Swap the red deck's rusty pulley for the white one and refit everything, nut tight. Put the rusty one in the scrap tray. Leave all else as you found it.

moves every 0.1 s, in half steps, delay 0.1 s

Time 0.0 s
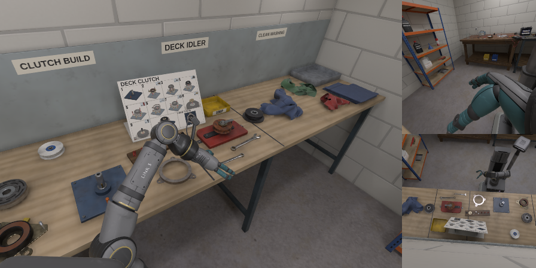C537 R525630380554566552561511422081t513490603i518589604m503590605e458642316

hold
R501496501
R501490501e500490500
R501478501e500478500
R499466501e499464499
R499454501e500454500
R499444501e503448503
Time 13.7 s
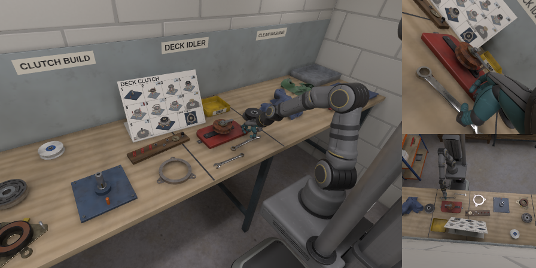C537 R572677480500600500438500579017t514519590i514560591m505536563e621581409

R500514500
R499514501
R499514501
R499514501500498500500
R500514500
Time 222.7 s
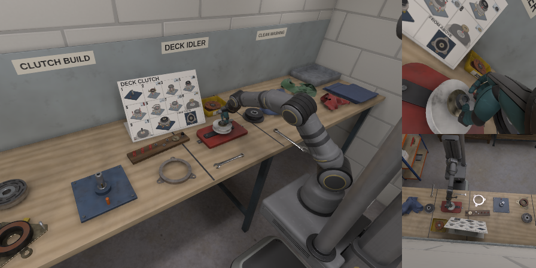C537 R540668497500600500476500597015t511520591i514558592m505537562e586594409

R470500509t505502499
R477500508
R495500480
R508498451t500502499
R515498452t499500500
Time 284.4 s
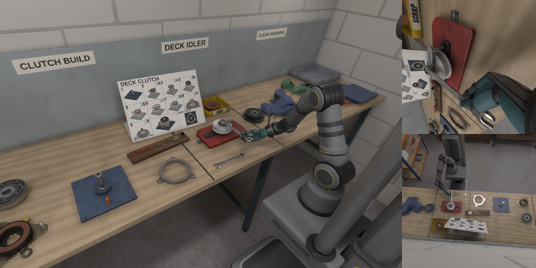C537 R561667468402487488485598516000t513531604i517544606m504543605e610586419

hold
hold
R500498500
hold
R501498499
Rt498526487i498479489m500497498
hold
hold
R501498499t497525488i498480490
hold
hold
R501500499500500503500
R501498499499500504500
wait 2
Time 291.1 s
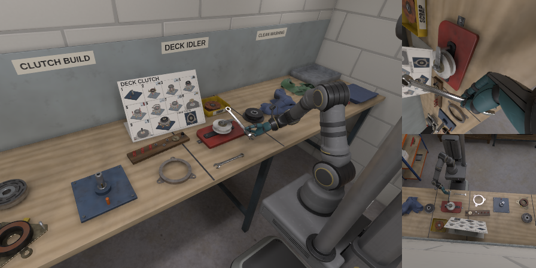C537 R566659470402488482485598513000t511531604i518542606m503545605e613584416

R637492521480502488500
R643498518480502488500t505525488i497482491m501493496
R644498519479502487500
R644500519480502488500
R644498519479502487500e523534553
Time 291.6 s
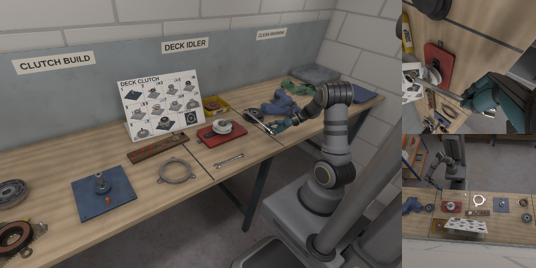C537 R593657474401494485493600500000t512531604i519543606m504545605e619585420

R645500521480500488500
R643500521480500488500
R634502518480502488500
R619516516483502491500
R596528513486502491500
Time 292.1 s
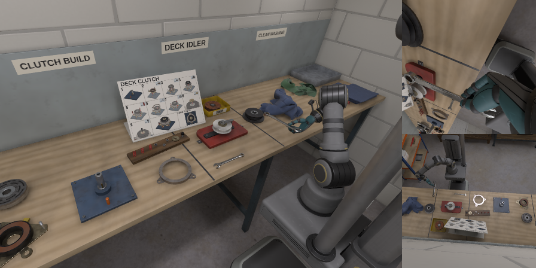C537 R623657478401501487502599486000t512531604i519543606m504545605e625593431

R571548510e545542535
R549554508493500496500e539538526
R530568505t505525488i497483491m500492496
R518576502
R507576502
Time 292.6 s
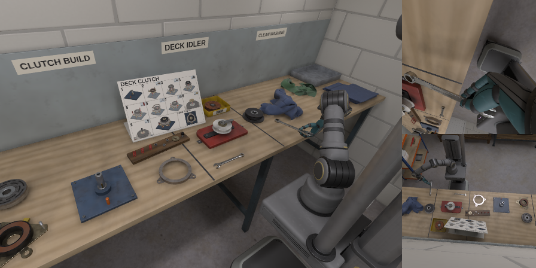C537 R638666480401504487507597479000t512531604i519543606m504545605e634602439

R503566500
R500544500i497481490
hold
hold
hold
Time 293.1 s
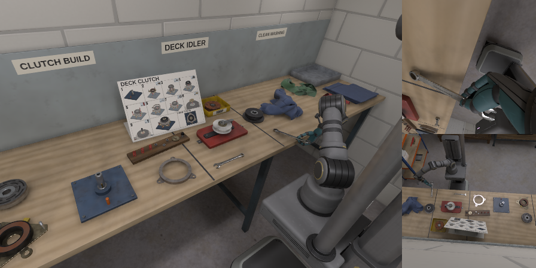C537 R639678480401504487507597478000t513532604i519543606m504544605e636608443

hold
R499498499506502500500
R500500497513504502500
R499500496517506503500
R500500494520506503500
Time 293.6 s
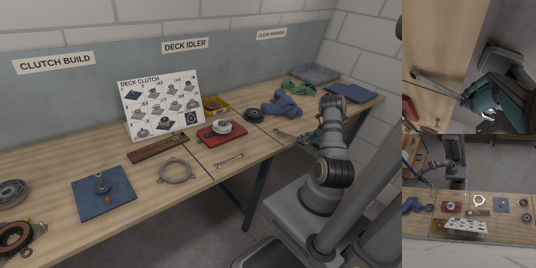C537 R639679480401504489506598482000t513532604i519543606m504544605e636608442

R500500494520506503500
R500502494521506505500
R501502496520506503500
R500502494517506503500
hold
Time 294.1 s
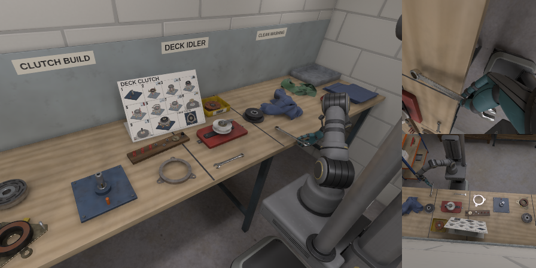C537 R639679479400503493503600496000t514532604i519543606m504544605e637604440

hold
hold
hold
R500518500506500503500
R497536500511502506500
R497544500
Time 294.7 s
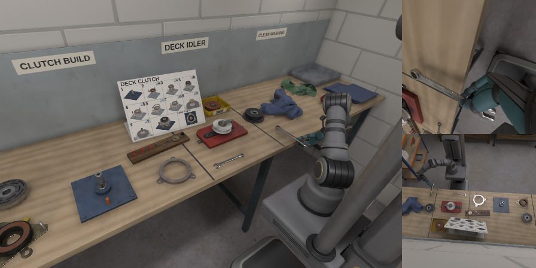C537 R639679478400502495502600499000t514532604i519543606m504544605e637604439

R497538500
R500524500
hold
hold
hold
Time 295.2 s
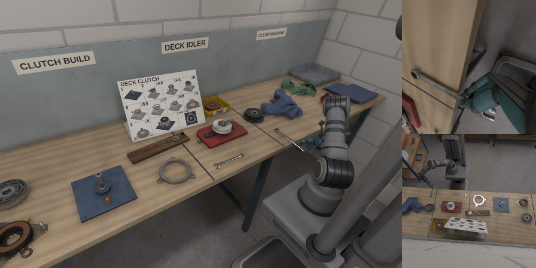C537 R639686478400500496500600504000t514532604i519543606m504544605e640607442

hold
Rt502513495i498490496m500496498
Rt501500500i500499500m500499500
Rt500499500i500501500m500501500
Rt500499500i500501500m500502500
Rt500499499i500502499m500502499
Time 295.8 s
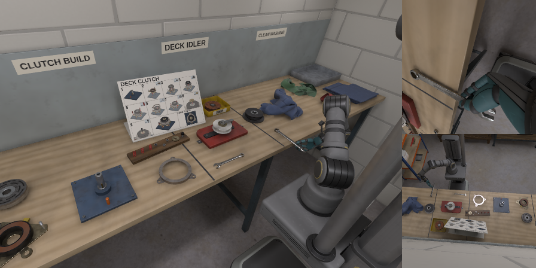C537 R639686478400500496500600504003t514529605i519545606m503545605e640607442

Rt500498499i500502499m500503499
Rt500492500i501512499m500509500
Rt499490501i500515499m500512501
Rt499493501i498511500
Ri498504500m500505500
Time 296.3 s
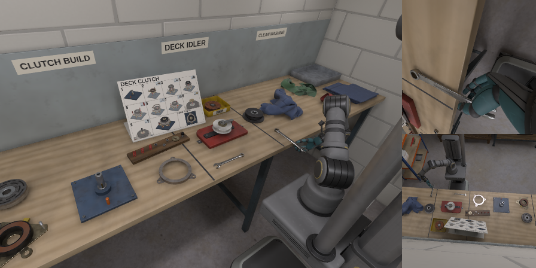C537 R639686478400500496500600504019t513523604i520555605m503554605e640607442

Rt500499500
Ri500499500
Ri500499500
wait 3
R514500500
R530500502
R547500502
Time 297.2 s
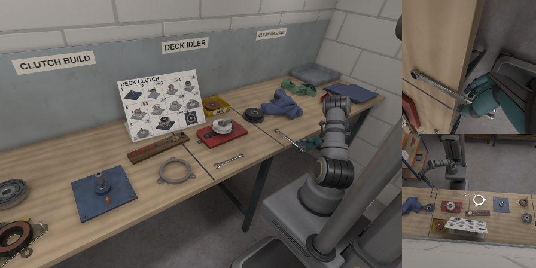C537 R640686478400500496500600504026t513520605i518559605m503559605e640608442

R551500504
R547500502
R538500502
R525500500
hold
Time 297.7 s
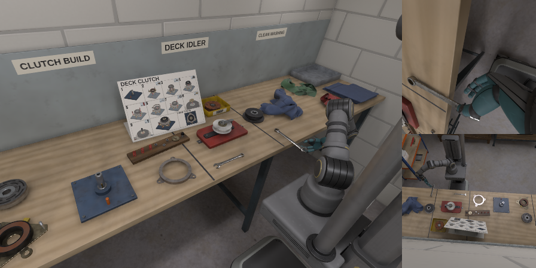C537 R648687479400500496500600504026t513520605i518559605m503559605e645611442

hold
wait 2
Rt500499500i500502501m500499500
Rt500493501i499509502m500493497
Rt500482501i497519501m501484482
Rt500474499i496525498m502479467
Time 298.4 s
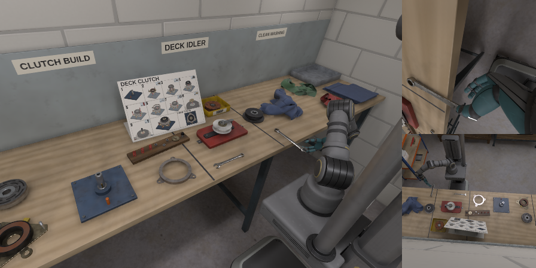C537 R650687479400500496500600504030t513517605i518564607m503554603e646612442

Rt500476498i496521497m501486465
Rm501496479
Rm500499491
Rm500500495
hold
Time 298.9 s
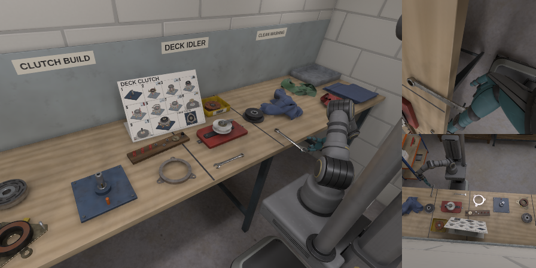C537 R650687479400500496500600504060t513490603i513589604m505537566e646612442

R499494501501496496500t500508500i500495501
R500482503503486486500t500512497i499490499
R503468506506474475500t500515490i500489495
R504454507511462462500t500513487i500488488
R504448507512454455500t500511490i500489488e444458491
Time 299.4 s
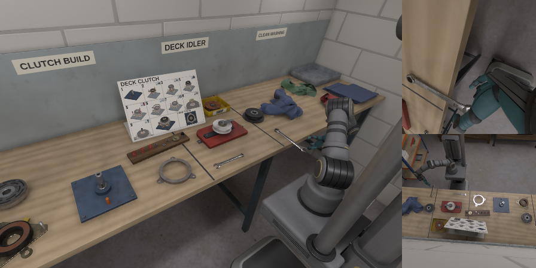C537 R650684479401509487508599506040t513504598i513577602m505537562e644610442

R504442507512450449500t500511495i500490492
R501442507512452446500t501509498i501490497
R496446507514456445500t500503499i500496499
R486454508518464444500t501509498i502490497m500500498
R473466509525476442500t500501500i500497500m500499500
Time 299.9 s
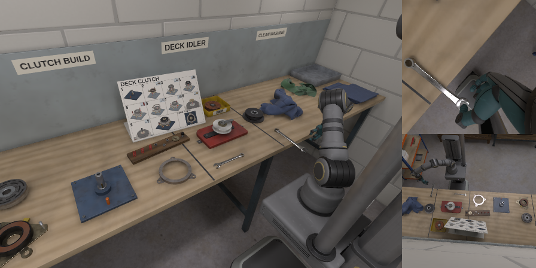C537 R652674479420545460539589523020t514517591i514562591m505537562e632600438

R462474512531486440500i500499501
R453482512535494438500t500498500i500498500m500500501
R449488513539498437500t501509497i502490496m500500498
R447492512539500437500t501500500i500501500m500501500
R446494513539502437500t500498501m500500501
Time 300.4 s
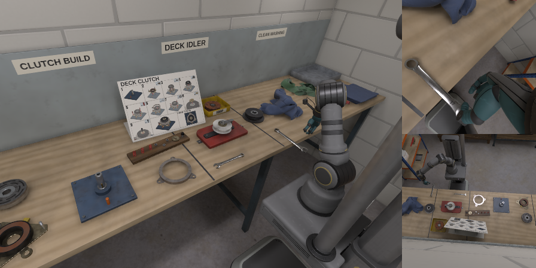C537 R645671482452582469569557544010t514523589i515554589m505536561e616587422

R443494513539502437500e432484418
R445498515539500440500e415504432
R447504515536498445500e398524449
R457512511529498458500
R472524508519500473500
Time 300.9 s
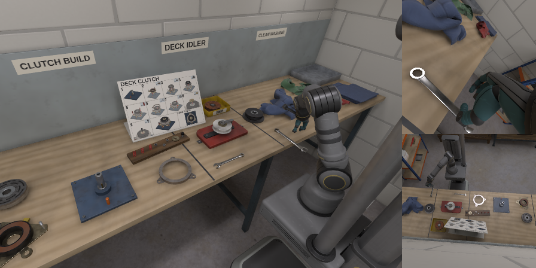C537 R636671485491599494584511553017t514519591i514560591m505536563e602584406

R487528504
hold
R500510500501500499500
hold
hold
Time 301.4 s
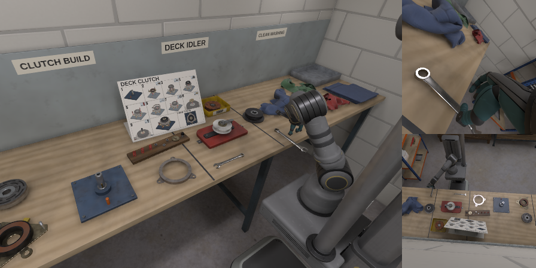C537 R633675486499600500585500553017t514519591i514560591m505536563e592588405

hold
R499520504499498499500
R498540507499496499500
R498554507
R500552506499496501500
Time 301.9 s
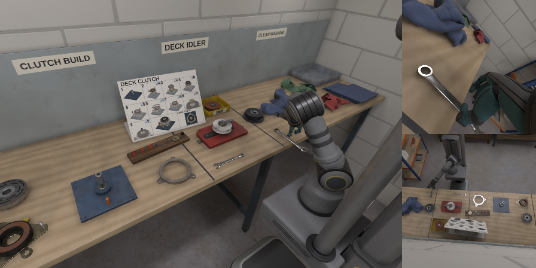C537 R633678486500600500584500554017t514519591i514560591m505536563e590590406

R501544504
R501536501
R501524501
hold
hold
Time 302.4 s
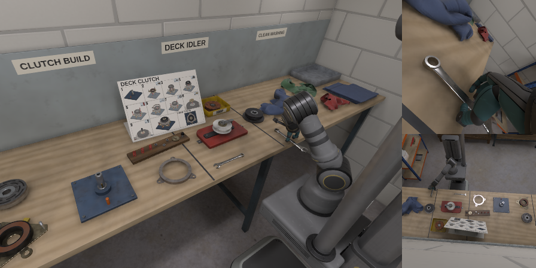C537 R633687487500600499583501555017t514519591i514560591m505536563e589593412

hold
R500500500
hold
Rt500505500i500495501
hold
Ri501495500
Ri501494500
Rt500498500i501494500
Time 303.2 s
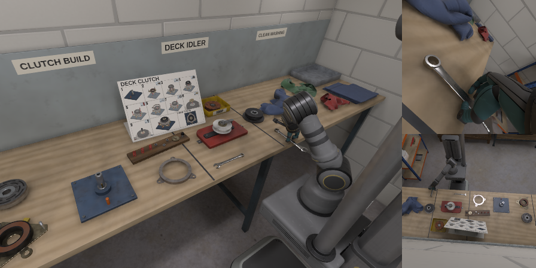C537 R633687487500600499583501555011t514522591i514556592m505536563e589593412

Rt500497500i500495500
Ri500494500
Ri500494500
Rt500501499i500499499
Rt500504499i500498498m500500499
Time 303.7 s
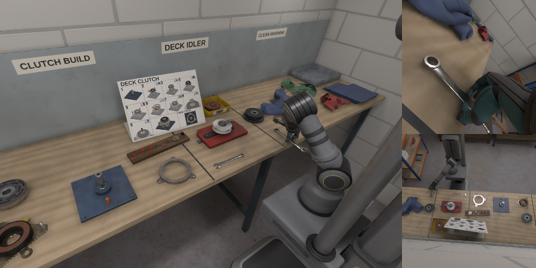C537 R633687487500600499583501555009t514520591i515548593m505536563e589593412

Rt501505498i501498497m500500498
Rm500500497
Rt501504498i501495497
Ri501493497m500500497
Rt500504498
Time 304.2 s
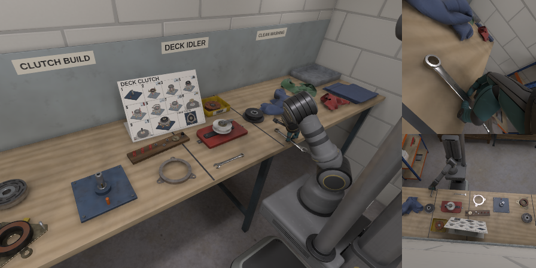C537 R633687487500600499583501555007t515523590i516549592m505536560e589593412

hold
Rt500505497i501492496m500500497
hold
hold
R500494503m500500498
R500482503
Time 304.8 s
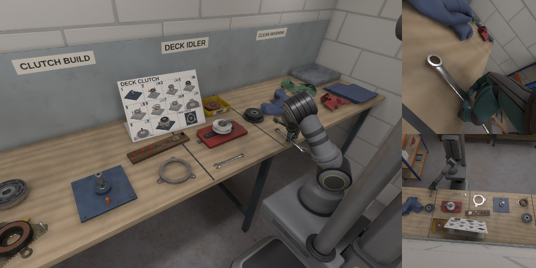C537 R633687487500600500583501555007t515524591i515550592m505536556e589593412

R500462503
R500442500m500501498
R500414500
R499392501500498500500
R496380501500496500500
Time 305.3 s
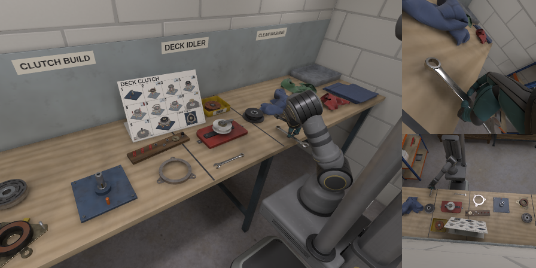C537 R633681487500600500583501555007t515524591i515550592m505537553e591590408

R489384500500492500500
R480404497500484500500
R470426495499476499500
R459454495499468499500
R448476495499460499500
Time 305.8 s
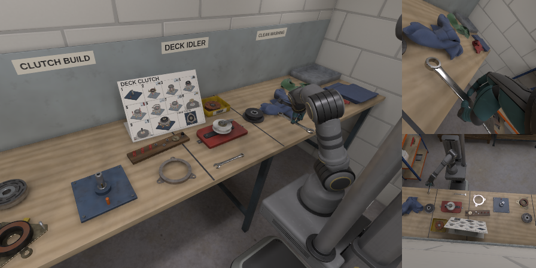C537 R630657486500600500579500562007t515524591i515550592m505537553e599582396

R442490495500454500500
R438496493500452500500
R438498493500452500500
R436500495500452500500
R436500495499450501500
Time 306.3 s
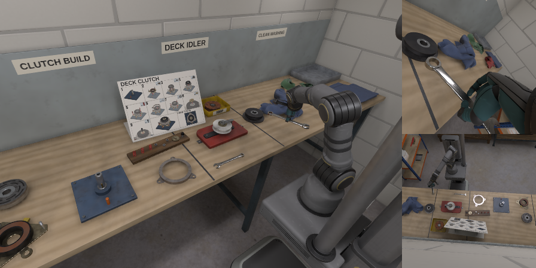C537 R618654485500600500556500583007t515524591i515550592m505537553e604580388

R436500495499450501500t499505497
R436500495499450501500
R438500493500452500500
R435500493500452500500
R436498495501452501500
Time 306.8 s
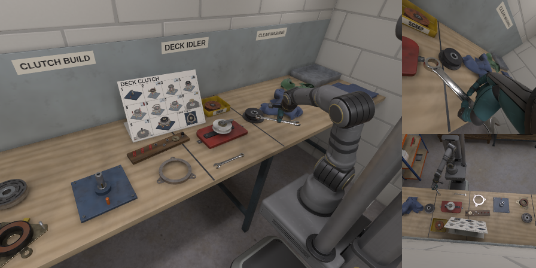C537 R605654484500600499524501597007t515524591i515550592m505537553e610578385

R436500495501450501500
R436498495501450501500
R438500493500450500500
R436498495499452501500
R436500495499452501500
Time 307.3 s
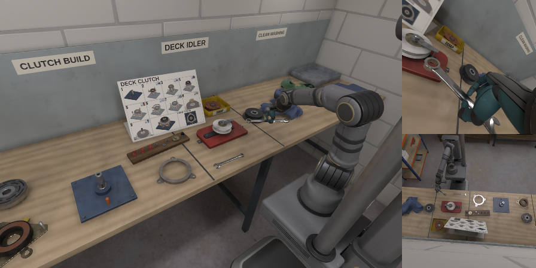C537 R592654482500600500489500599007t515524591i515550592m505537553e616577386

R436500495499452501500
R436500495500450500500
R438500493500450500500
R441508493500454500500
R448520495500460500500
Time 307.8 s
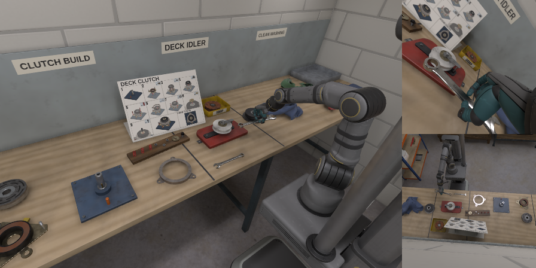C537 R579654481500600500455500589007t515524591i515550592m505537553e620577392

R462540498499472501500t498505496
R475560500499480501500e532510561
R489578500e530514566
R494590500501496501500
R499586499
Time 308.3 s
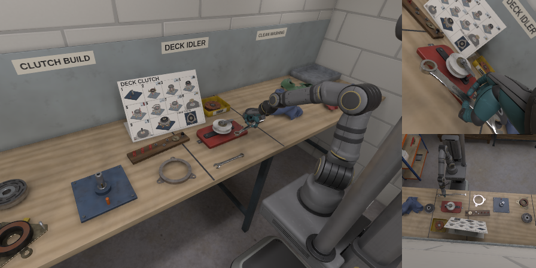C537 R571663480500600499438501578007t513524591i515550593m505537553e625578403

R499572499
R499546499
hold
hold
hold
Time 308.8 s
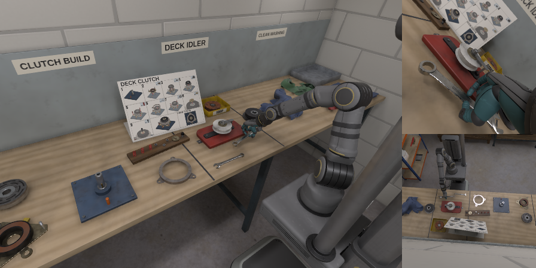C537 R571676479500600500438500578007t513524591i515550593m505537553e626581411

hold
R504516501500506500500
R504532501500512500500
R504542501500512500500
R501538501
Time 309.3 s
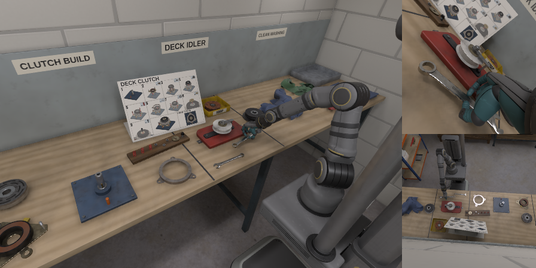C537 R571679479500600500440500580007t513524591i515550593m505537553e624581412

R500534500e500512525
R499530499501502499500e502510528
R497522500
Rt501504497
hold
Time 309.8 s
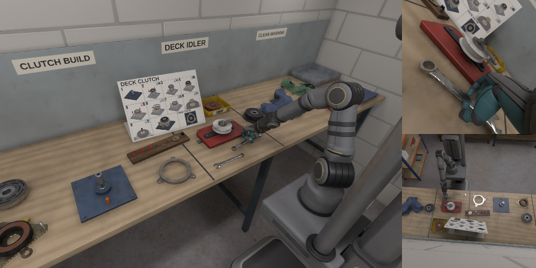C537 R572685480501600500443501582007t513524591i515550593m505537553e623583416

hold
hold
hold
R501500501
hold
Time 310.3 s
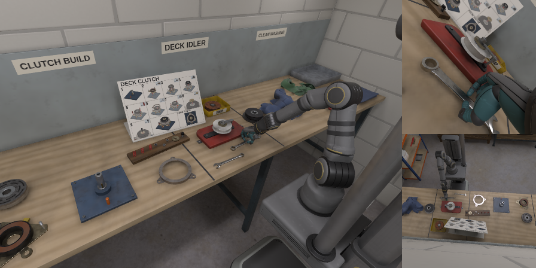C537 R571686479500600500443500582007t513524591i515550593m505537553e623583417

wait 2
Rt500502498i501496498
Rt499500500i500499500
Rt500499500i500501500
Rt500498500i500502500
Rt500497500i500503500
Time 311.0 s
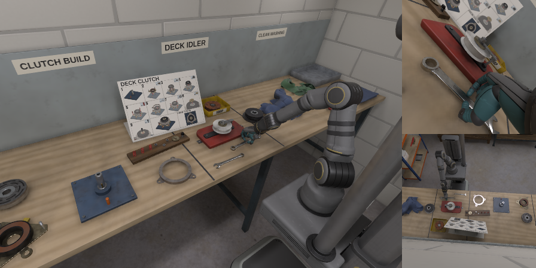C537 R571686479500600500443500582007t513524591i515550593m505537553e623583417

Rt500496500i499506500m500500502
Rt500494499i499509499m500499505
Rt500497499m500500505
Rm500500505
Rt501501500m500500505
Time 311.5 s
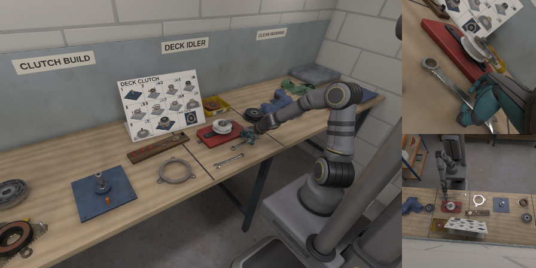C537 R571686479500600500443500582018t513518590i514559592m505537557e623583417

hold
Rm500500503
hold
hold
R500476500
R500452500
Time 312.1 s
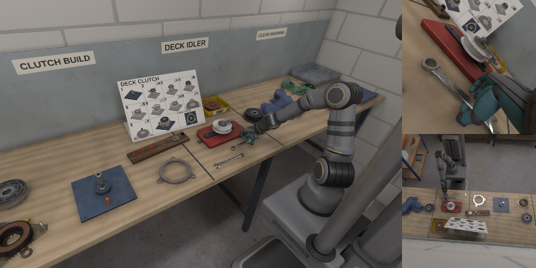C537 R571686479500600500443500582018t514519590i514560592m505537562e623583417

R501416501
R501392501499500501500
R499382504504500504500
R494384508511500509500
R490398515521502513500
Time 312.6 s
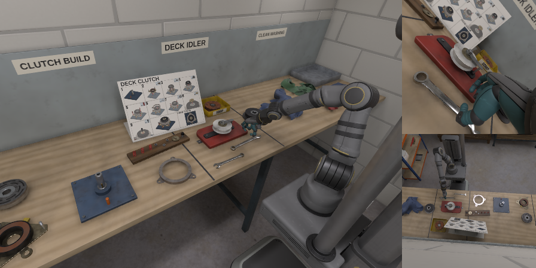C537 R571670480500600501443499582018t514519590i514560592m505537562e635582412

R485412522529502519500
R484430524532502522500
R485444522531502520500
R487454521529504519500
R490462518524502516500
